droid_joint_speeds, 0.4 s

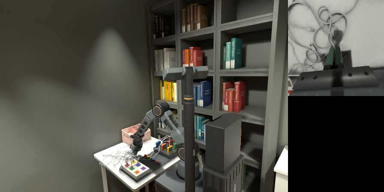R joints -8 32 111 -11 15 19, 553 57 37, 38 0 -93, -1 -100 0, 3. Torso joints 400. Base. Camera -495 832 762, 74 -65 -18, -67 -74 -6

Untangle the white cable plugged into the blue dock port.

[0.08, -0.06, -0.09, 0.41, 0.25, -0.61, 1.00, 0.000, 0.000, 0.000, 0.000]
